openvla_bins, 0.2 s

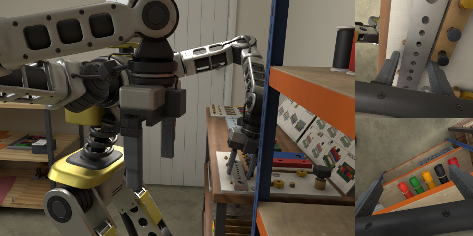R -36 68 462, -2 97 24, 33 -22 92, 110. L 180 159 904, -24 94 25, 97 25 -1, 47. Base. Camera 399, 2 -97 -24

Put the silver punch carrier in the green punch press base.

128 128 128 128 128 128 255 128 128 128 129 128 127 16 128 128 128
